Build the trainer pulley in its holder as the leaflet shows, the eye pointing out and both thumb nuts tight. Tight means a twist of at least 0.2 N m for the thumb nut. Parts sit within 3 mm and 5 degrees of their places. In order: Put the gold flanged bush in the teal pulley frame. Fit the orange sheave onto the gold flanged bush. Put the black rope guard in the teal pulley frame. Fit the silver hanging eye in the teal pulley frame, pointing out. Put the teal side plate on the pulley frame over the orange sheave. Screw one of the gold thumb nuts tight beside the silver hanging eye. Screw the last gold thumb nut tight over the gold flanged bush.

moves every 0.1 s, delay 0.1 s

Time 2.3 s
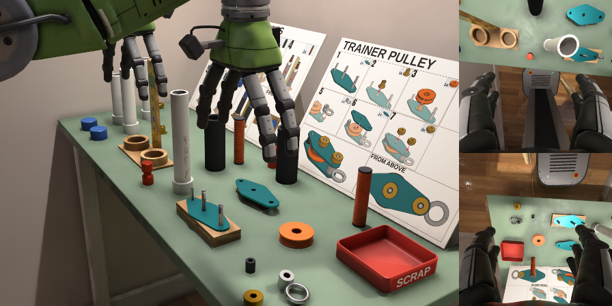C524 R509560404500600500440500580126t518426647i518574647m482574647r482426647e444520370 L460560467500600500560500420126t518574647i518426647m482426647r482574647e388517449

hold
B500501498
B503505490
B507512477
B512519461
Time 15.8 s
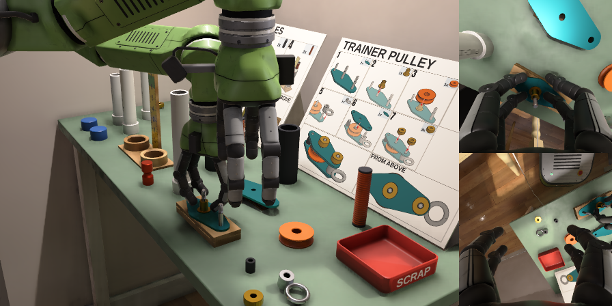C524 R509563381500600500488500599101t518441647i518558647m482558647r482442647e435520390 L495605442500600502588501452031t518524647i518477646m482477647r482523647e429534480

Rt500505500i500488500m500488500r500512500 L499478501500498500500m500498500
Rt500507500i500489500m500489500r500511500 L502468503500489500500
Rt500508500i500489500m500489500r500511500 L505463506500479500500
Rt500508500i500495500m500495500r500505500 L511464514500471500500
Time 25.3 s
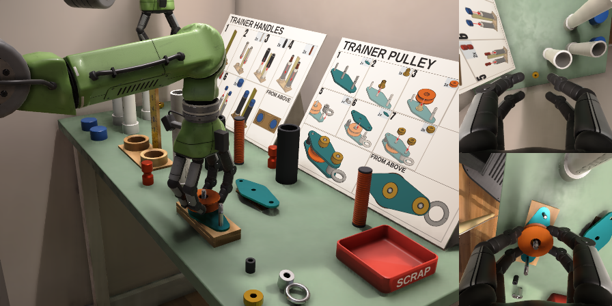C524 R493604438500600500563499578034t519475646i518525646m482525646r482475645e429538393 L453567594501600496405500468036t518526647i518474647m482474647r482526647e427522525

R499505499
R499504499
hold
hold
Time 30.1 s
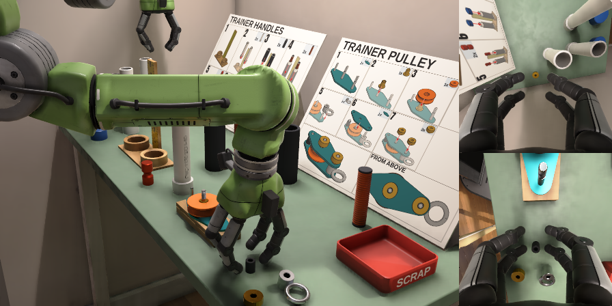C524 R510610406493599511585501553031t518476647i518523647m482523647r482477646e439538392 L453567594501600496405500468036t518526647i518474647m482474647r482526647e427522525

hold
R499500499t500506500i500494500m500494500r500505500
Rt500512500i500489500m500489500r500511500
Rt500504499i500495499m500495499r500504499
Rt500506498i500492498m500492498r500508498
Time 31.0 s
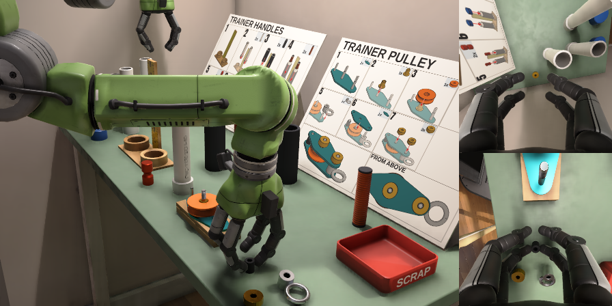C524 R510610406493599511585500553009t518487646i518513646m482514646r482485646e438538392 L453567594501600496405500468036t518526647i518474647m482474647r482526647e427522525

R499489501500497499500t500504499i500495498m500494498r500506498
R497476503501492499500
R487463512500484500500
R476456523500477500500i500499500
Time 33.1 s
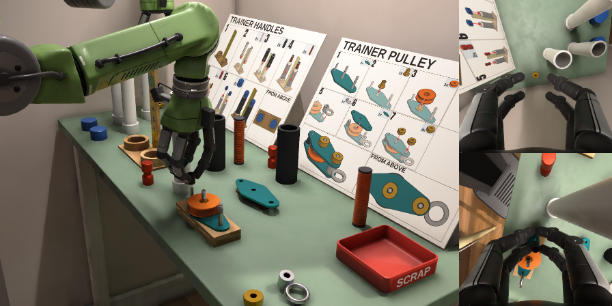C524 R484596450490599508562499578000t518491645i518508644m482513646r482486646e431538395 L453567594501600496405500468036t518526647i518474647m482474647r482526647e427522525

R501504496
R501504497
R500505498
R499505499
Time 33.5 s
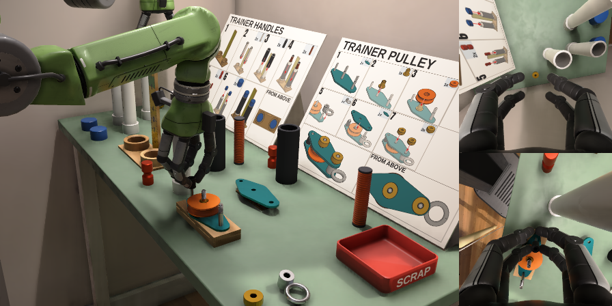C524 R484598449490599507562500578000t518491645i518508644m482513646r482486646e431538395 L453567594501600496405500468036t518526647i518474647m482474647r482526647e427522525

R499506500
R499505499
R499505499
R499506499
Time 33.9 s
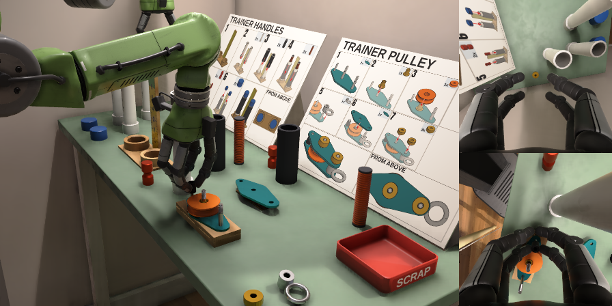C524 R484600449490599507562500578000t518491645i518508644m482513646r482486646e431538395 L453567594501600496405500468036t518526647i518474647m482474647r482526647e427522525

R500506499
R500505499
R499505499
R499506499
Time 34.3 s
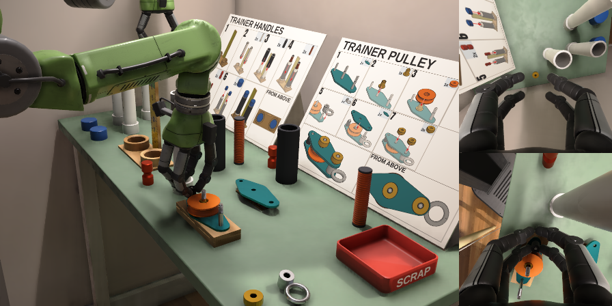C524 R484603450490599507562500578000t518491645i518508644m482513646r482486646e431538395 L453567594501600496405500468036t518526647i518474647m482474647r482526647e427522525

R499506499
hold
R499501499
hold
hold
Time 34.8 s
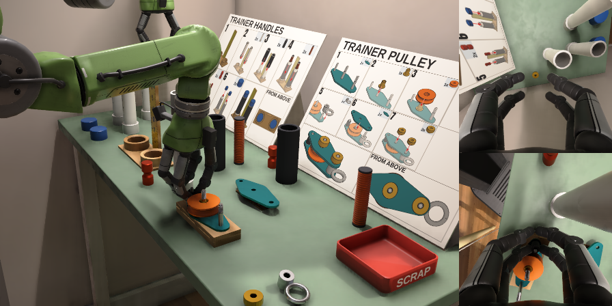C524 R484605450490599507562500578000t518491645i518508644m482513646r482487646e431538395 L453567594501600496405500468036t518526647i518474647m482474647r482526647e427522525

Rt500499500
R499500499t500495501i500505502m500500499r500500499
R499499499t500489502i500512503m500507501r500493501
Rt500486501i500516502m500511501r500490501
Rm500510501r500490501
R499496499r500494500
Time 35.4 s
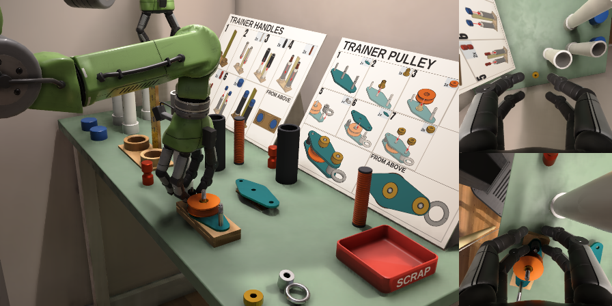C524 R484604450490599507562500578025t518479646i518520646m482520646r482480646e431538395 L453567594501600496405500468036t518526647i518474647m482474647r482526647e427522525

R499488498r500498500
R500479496500498500500
R503471485500488500500
R506468472500477500500
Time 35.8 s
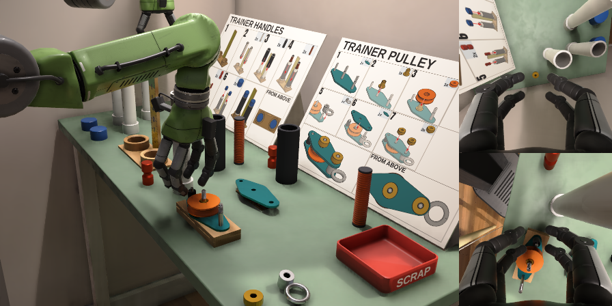C524 R484599448490599507560500580032t518476646i518524646m482524647r482476646e431538395 L453567594501600496405500468036t518526647i518474647m482474647r482526647e427522525

R508472463499469500500
R509479459499466500500
R511484459499464500500
R512488459499463500500
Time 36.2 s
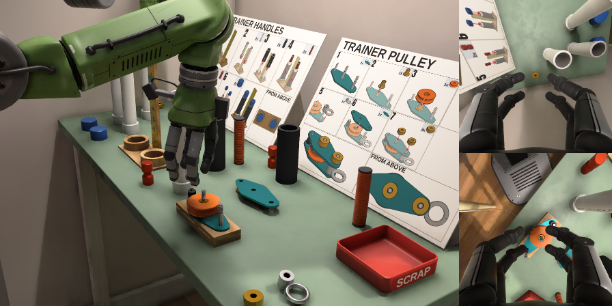C524 R488588434488599503521499598032t518476646i518524646m482524647r482476646e429536393 L453567594501600496405500468036t518526647i518474647m482474647r482526647e427522525

R514491461499463500500
R514494462499463500500
R516497464499463500500
R519501465499464500500
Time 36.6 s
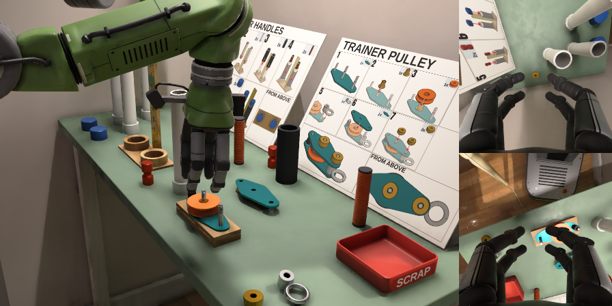C524 R494585418489599497470499595032t518476646i518524646m482524647r482476646e429533393 L453567594501600496405500468036t518526647i518474647m482474647r482526647e427522525

R522505468499464500500
R525509471499463499500
R529513474499463499500
R532516476500463499500
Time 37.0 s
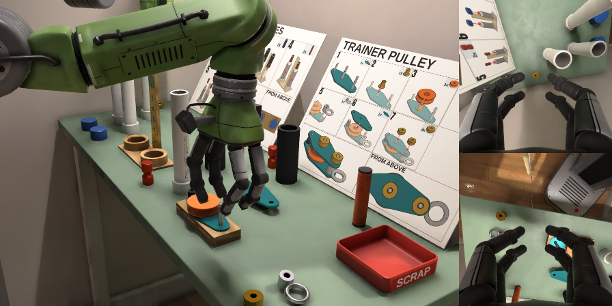C524 R502587407491599492431499572032t518476646i518524646m482524647r482476646e433531393 L453567594501600496405500468036t518526647i518474647m482474647r482526647e427522525

R535518477500464499500
R536518476500464499500
R533515475500464499500
R529510475500463498500
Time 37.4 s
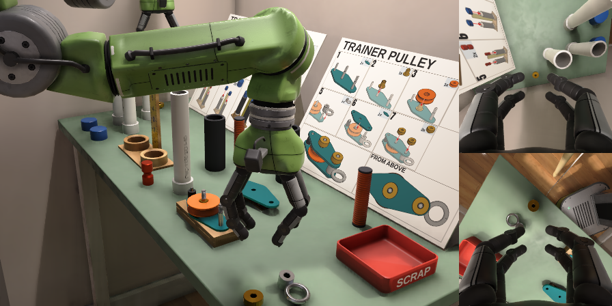C524 R518595396496599489403499523032t518476646i518524646m482524647r482476646e443531394 L453567594501600496405500468036t518526647i518474647m482474647r482526647e427522525

R520506479500465498500
R512504485500468499500
R505503492500474499500
R502502496500480499500
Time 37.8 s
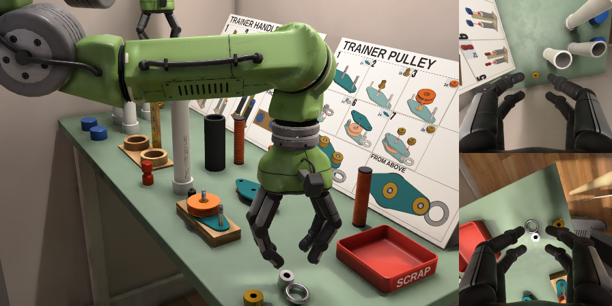C524 R526597389502599489403499476032t518476646i518524646m482524647r482476646e448530392 L453567594501600496405500468036t518526647i518474647m482474647r482526647e427522525

R500501498500489499500
R499500499500495500500
R499500499500498500500
hold
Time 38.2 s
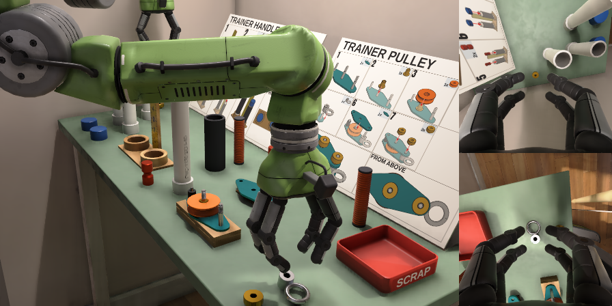C524 R526598389504599490408500462032t518476646i518524646m482524647r482476646e447530392 L453567594501600496405500468036t518526647i518474647m482474647r482526647e427522525

R499500499500499499500
Re501492499
hold
hold
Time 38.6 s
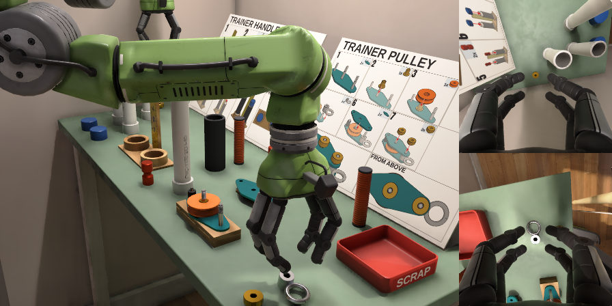C524 R526598389505599489408500461032t518476646i518524646m482524647r482476646e446530392 L453567594501600496405500468036t518526647i518474647m482474647r482526647e427522525

hold
hold
R500508499501502500500
R499517499501504501500
R499523499
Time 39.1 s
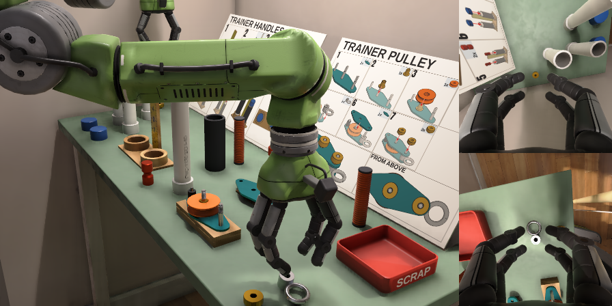C524 R526599389505599490408500462032t518476646i518524646m482524647r482476646e447529392 L453567594501600496405500468036t518526647i518474647m482474647r482526647e427522525

R500522499500502500500
R499518499
R499511499
R499505499
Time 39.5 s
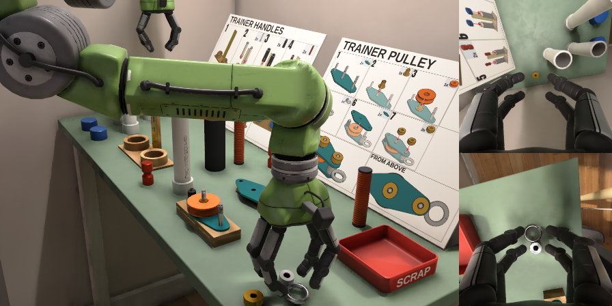C524 R526609389503599490406499465032t518476646i518524646m482524647r482476646e449531392 L453567594501600496405500468036t518526647i518474647m482474647r482526647e427522525

hold
hold
hold
R499500499t500505500i500495500m500494500r500505500
Rt500510500i500489500m500489500r500511500
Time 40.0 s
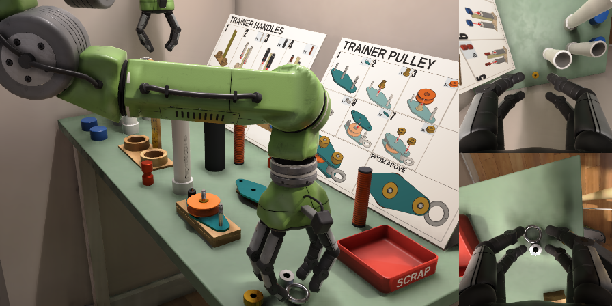C524 R526609389503599490406499465032t518476646i518524646m482524647r482476646e449531392 L453567594501600496405500468036t518526647i518474647m482474647r482526647e427522525

Rt500511500i500488500m500488500r500512500
Rt500503500i500498499m500498499r500502499
Rt500501499i500496498m500493497r500506497
Rt500505496i500489494m500485493r500514493
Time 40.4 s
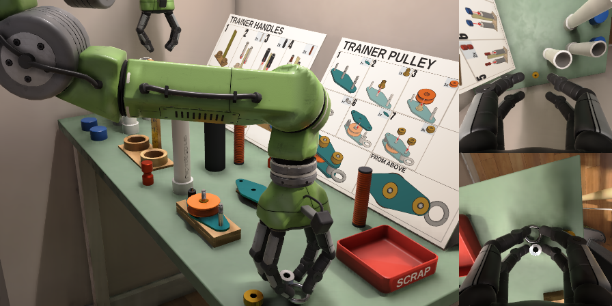C524 R526609389503599490406499465014t518485646i518515646m482518647r482482647e449531392 L453567594501600496405500468036t518526647i518474647m482474647r482526647e427522525

Rt500512494i500481491m500478490r500522490
Rm500478490
Ri500492497
R499498500r500521491
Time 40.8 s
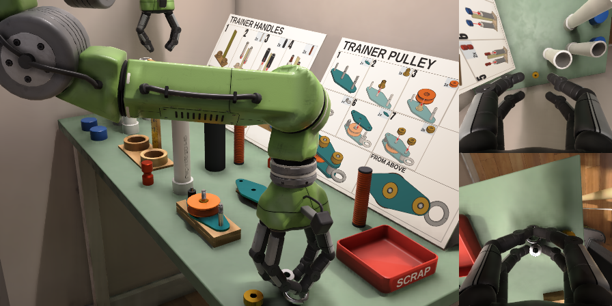C524 R526609389503599490406499465000t518492642i518504641m482516646r482484645e449531392 L453567594501600496405500468036t518526647i518474647m482474647r482526647e427522525

R497489502500500499500
R493478506499501498500
R484468518498501498500
R474464531496500498500
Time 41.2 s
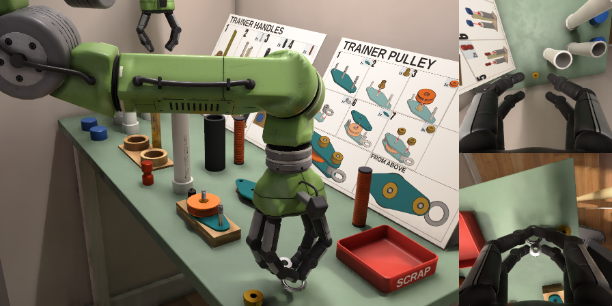C524 R525604391505599489406501466000t518492642i518504641m482515646r482484646e446531392 L453567594501600496405500468036t518526647i518474647m482474647r482526647e427522525

R467463541494500496500
R465466545492500495500
R465475548492501496500
R467486547493501497500
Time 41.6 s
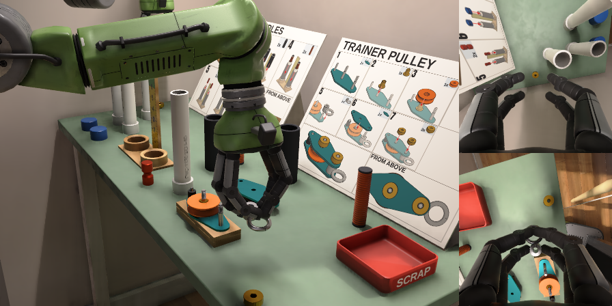C524 R512589407512597480406504465000t518492642i518504641m482515646r482484645e433530393 L453567594501600496405500468036t518526647i518474647m482474647r482526647e427522525

R473501537495501498500e494495501 Le500501500
R481511525
R489513513
R496509505
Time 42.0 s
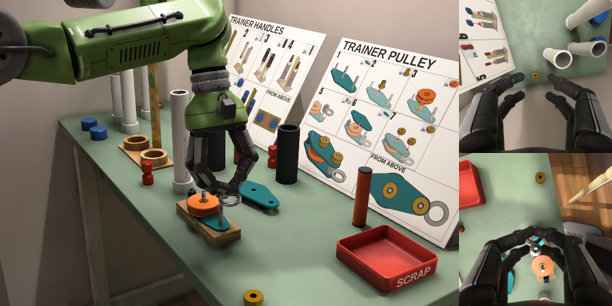C524 R502589420514595473406505466000t518492642i518504641m482515646r482484645e430528394 L453567594501600496405500468036t518526647i518474647m482474647r482526647e427522525

R498504500500500500500
hold
hold
hold
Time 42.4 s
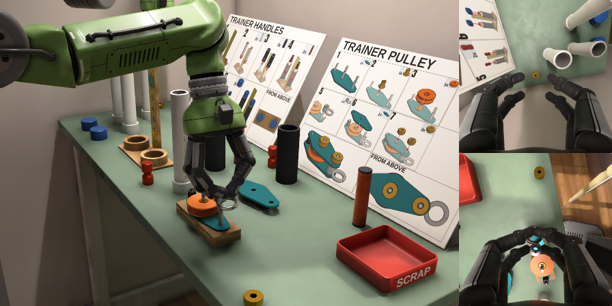C524 R501591422514595473406504466000t518492642i518504641m482515646r482484645e430529394 L453567594501600496405500468036t518526647i518474647m482474647r482526647e427522525

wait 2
R500501500496498500500
R500502500491496500500
R500503500492497500500
R500505500
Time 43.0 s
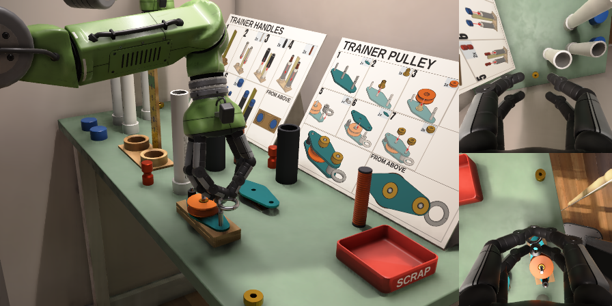C524 R502592422515594468407502463000t518492642i518504641m482515646r482484645e431529395 L453567594501600496405500468036t518526647i518474647m482474647r482526647e427522525

R500506499
R499506499
R498505499
R499505499
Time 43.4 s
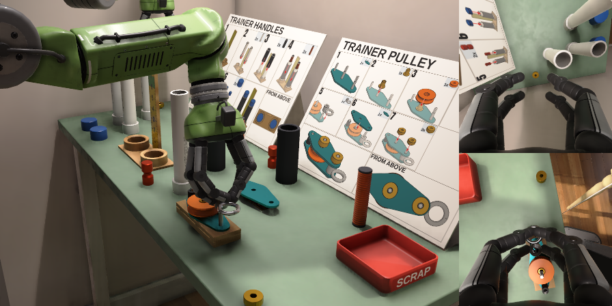C524 R502594422515592465407501463000t518492642i518504641m482515646r482484645e432529396 L453567594501600496405500468036t518526647i518474647m482474647r482526647e427522525

R499505499
R499506499
R499505499
R500505499
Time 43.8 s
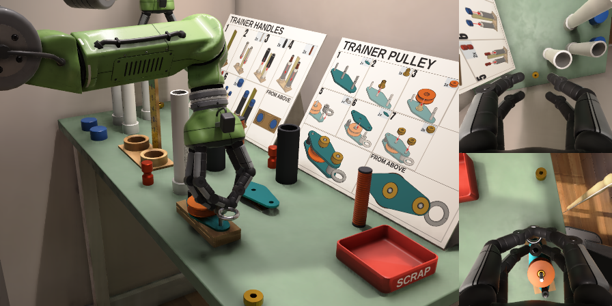C524 R502597422515592465407501463000t518492642i518504641m482515646r482484645e432530396 L453567594501600496405500468036t518526647i518474647m482474647r482526647e427522525

R500505499
R499506499
R499506499
R499505499
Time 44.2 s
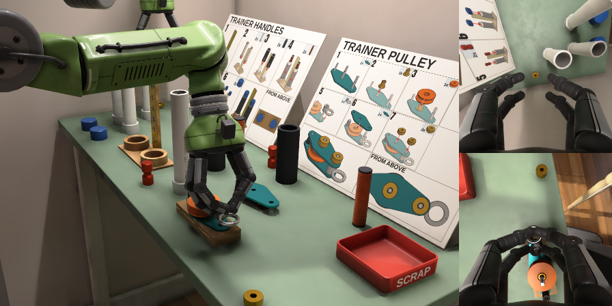C524 R502599422515592465407501463000t518492642i518504641m482515646r482484645e432530396 L453567594501600496405500468036t518526647i518474647m482474647r482526647e427522525

R499505499
R499505499
R499505500
R499505500
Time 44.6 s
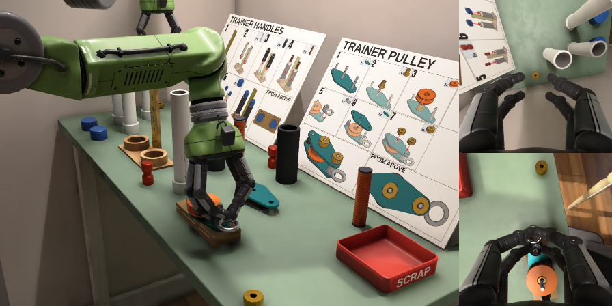C524 R502602422515592465407501463000t518492642i518504641m482515646r482484645e433531396 L453567594501600496405500468036t518526647i518474647m482474647r482526647e427522525

R499504499
hold
Rm500479491
hold
hold
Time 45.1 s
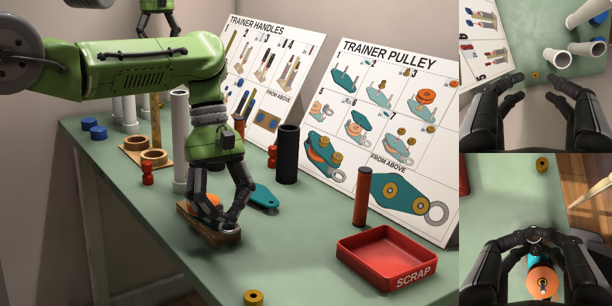C524 R502603422515593465407501463000t518492642i518504641m482515646r482484645e433531396 L453567594501600496405500468036t518526647i518474647m482474647r482526647e427522525

R499501498500505500500
R498501498500509500500
R498501499499507500500
R499501499
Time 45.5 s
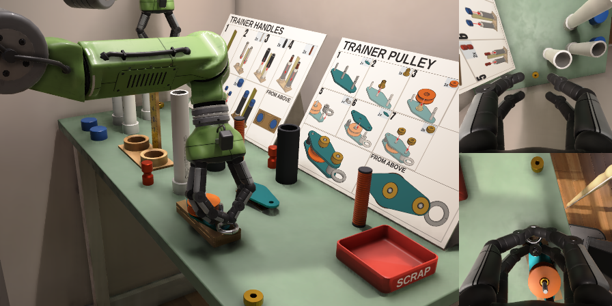C524 R502603422513593464405501470000t518492642i518504641m482515646r482484645e434531397 L453567594501600496405500468036t518526647i518474647m482474647r482526647e427522525

hold
hold
R499500498t500503499i500495498m500481492r500519493
Rt500495502i500505502m500492497r500508497
R499499499t500486503i500518504m500506500r500495500
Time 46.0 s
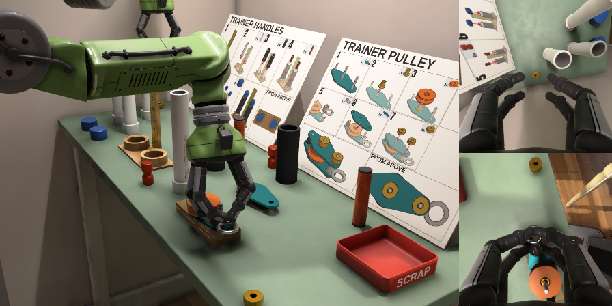C524 R502603422512592464404501470000t518492643i518504641m482516646r482484645e434531398 L453567594501600496405500468036t518526647i518474647m482474647r482526647e427522525

Rt500482503i500523505m500511501r500490501
R499499499m500512501r500489501
Rm500508501
R499498499m500503500r500497500
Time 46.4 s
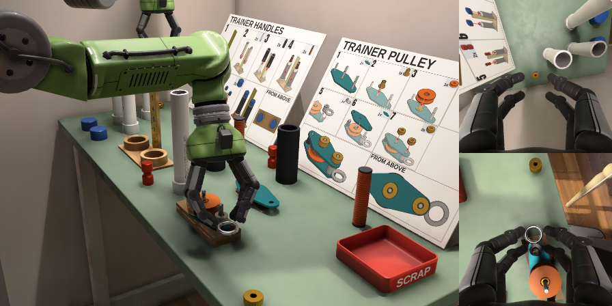C524 R502603422512592463404501471028t518476646i518521646m482522646r482478646e434531398 L453567594501600496405500468036t518526647i518474647m482474647r482526647e427522525

R499498499
hold
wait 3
Rt500505500i500495500m500495500r500505500
R500501499501500500500t500510500i500489500m500489500r500511500
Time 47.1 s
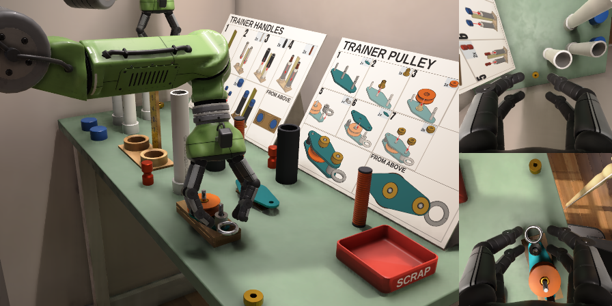C524 R502602422512592463404501471038t518473646i518527647m482527646r482473646e434531397 L453567594501600496405500468036t518526647i518474647m482474647r482526647e427522525

Rt500511500i500488500m500488500r500511500
R499501499t500511500i500488500m500488500r500512500
Rt500501500i500497499m500497499r500503499
Rt500504498i500492496m500491496r500509496
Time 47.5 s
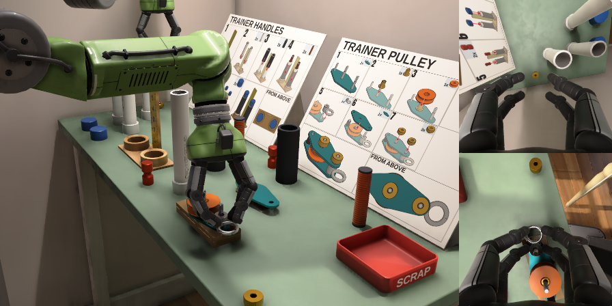C524 R502603422512593464404501471018t518483646i518517647m482518647r482482647e434531397 L453567594501600496405500468036t518526647i518474647m482474647r482526647e427522525

Rt500508496i500486493m500483492r500517492
Rt500512494i500482491m500478490r500522490
Ri500487494
R500500500500499499500t500505497i500492496
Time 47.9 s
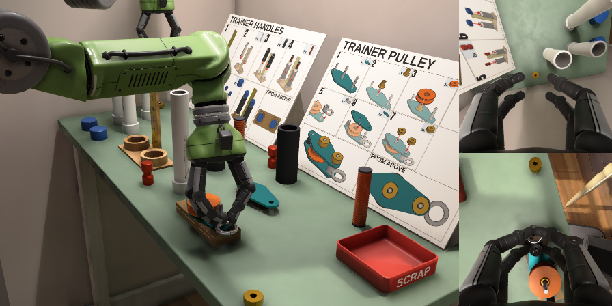C524 R502603422512593464404501471000t518491643i518504641m482516646r482484646e434531397 L453567594501600496405500468036t518526647i518474647m482474647r482526647e427522525

R500500500500496499500
R500499500500493500500
R500499499500491500500
R500499499500491500500
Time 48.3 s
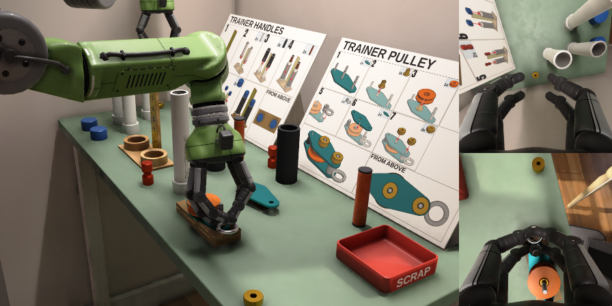C524 R502603422514592465406501466000t518491643i518503641m482516646r482484646e433531397 L453567594501600496405500468036t518526647i518474647m482474647r482526647e427522525

R500499499500494500500
hold
hold
hold
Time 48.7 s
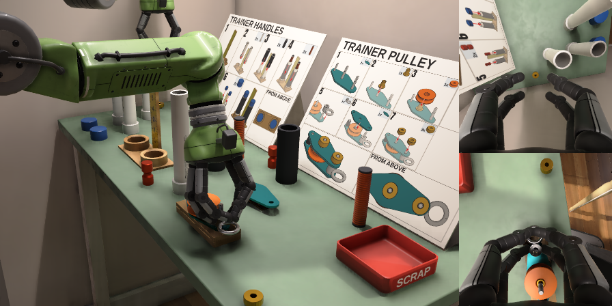C524 R502603422517592466409501458000t518491643i518503641m482516646r482484646e432531396 L453567594501600496405500468036t518526647i518474647m482474647r482526647e427522525

Rt500504498i500494497m500481491r500520491
Rt500497501i500504501m500491496r500510496
R499498499t500487504i500517505m500504500r500496500
Rt500482504i500523505m500511501r500489501
R499498499m500512501r500489501
R499498499
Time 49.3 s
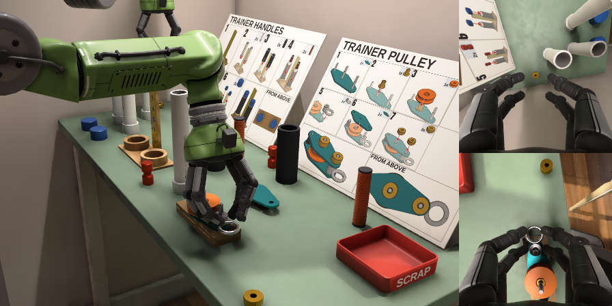C524 R502603422517592466409501458027t518477647i518520646m482522646r482478646e432531396 L453567594501600496405500468036t518526647i518474647m482474647r482526647e427522525

Ri500505501m500504500r500497500
R500498500
Rm500499500
hold
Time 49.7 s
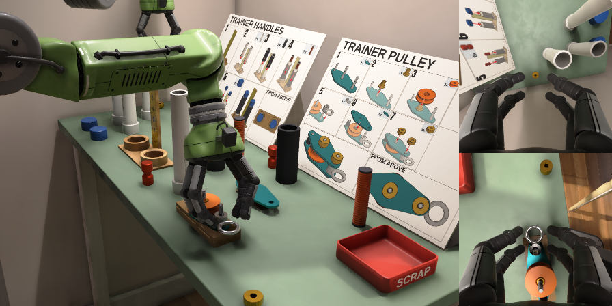C524 R502602422517592466409501458038t518473647i518527647m482528646r482473647e432531396 L453567594501600496405500468036t518526647i518474647m482474647r482526647e427522525

R499500499
hold
Rt500504500i500497500m500497500r500503500
R499501498t500509500i500491500m500492500r500508500
R499502498501499500500t500513500i500487500m500488500r500512500
R499502498t500513500i500487500m500488500r500512500
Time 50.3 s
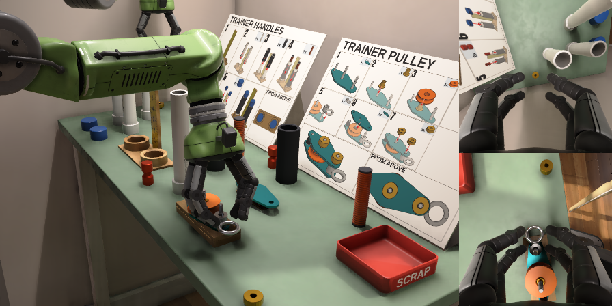C524 R502602422517592466409501458031t518477647i518524647m482524647r482476647e432531396 L453567594501600496405500468036t518526647i518474647m482474647r482526647e427522525

R499501499t500506500i500494500m500490500r500511500
R499501499t500504500i500494500m500500499r500500499
Rt500503498i500495497m500493497r500507497
Rt500509496i500487494m500485494r500515494
